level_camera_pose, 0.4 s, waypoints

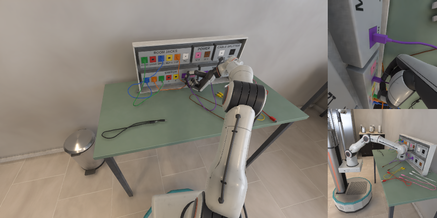R 135 481 789, -96 -1 28, -1 100 -1, 0, tips 23 56 154, 26 79 157, 9 64 89, -15 61 79, -31 59 72. Base. Camera 583, 0 70 72, 100 0 0
R534620447404499528499600499000t500500500i500500500m500500500r500500500l500500500 B500500500

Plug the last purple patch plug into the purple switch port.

R534620449404500527500600500001t508532478i508467476r500501500l501500500
